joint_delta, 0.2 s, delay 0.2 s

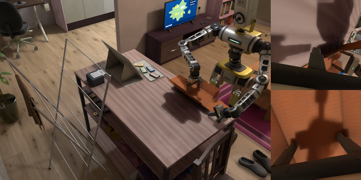R joints 65 25 -83 91 69 -82 -23, 437 -59 875, 0 8 -100, 100 -4 0, 110. L joints 67 30 -86 32 138 -74 -18, 571 210 886, 3 -75 -66, -5 -66 75, 0. Torso joints 473. Base. Camera 1688 813 2058, -47 -62 -63, -79 61 -1

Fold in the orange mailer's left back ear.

R489498494489492516494501 L496483504494497508507501 T499 B500500500
